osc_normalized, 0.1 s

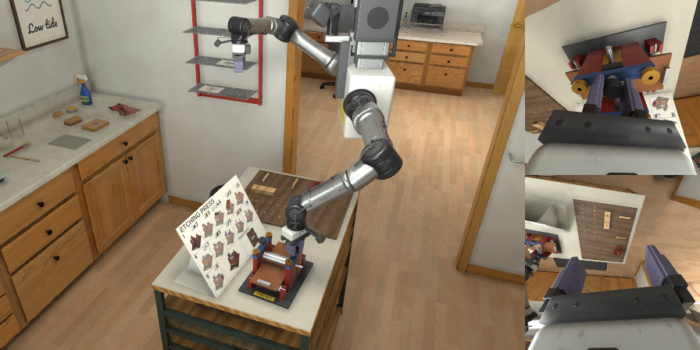R 544 -87 624, 0 0 -100, 0 -100 0, 94. L 286 595 167, 0 0 -100, 71 71 0, 28. Base. Camera 346 1841 1195, 4 -86 -50, -100 -5 1

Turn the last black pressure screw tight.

[0.000, 0.000, 0.000, 0.000, 0.000, 0.000, -1.00, 0.000, 0.000, 0.000, 0.000, 0.001, -0.327, 1.00, 0.000, 0.000, 0.000]
